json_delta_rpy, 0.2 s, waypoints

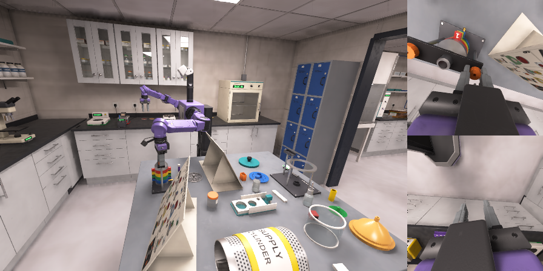R 451 -298 312, 0 0 -100, 98 19 0, 38. L 393 692 190, 0 0 -100, -11 99 0, 26. Base. Camera 461 1578 646, -32 -89 -32, -95 32 4

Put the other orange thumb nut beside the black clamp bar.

{"right": {"position": {"x": 0.1, "y": -0.2, "z": -0.2}}, "left": {"position": {"x": 1.5, "y": 0.6, "z": -1.7}, "rotation": {"roll": 0.0, "pitch": 0.0, "yaw": 17.5}, "grip": 0.43}, "base": {"forward": -0.1, "left": 0.0, "turn_left": 0.0}}
